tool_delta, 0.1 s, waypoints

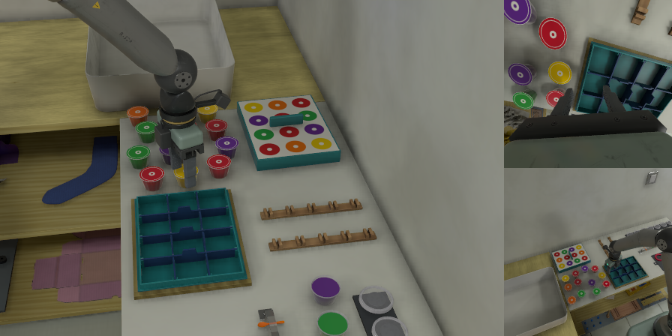R -129 761 995, 0 100 0, 49 0 -87, 57. Camera 843, 1 60 80, 100 -1 0

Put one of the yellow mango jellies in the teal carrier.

R521461504500500466500
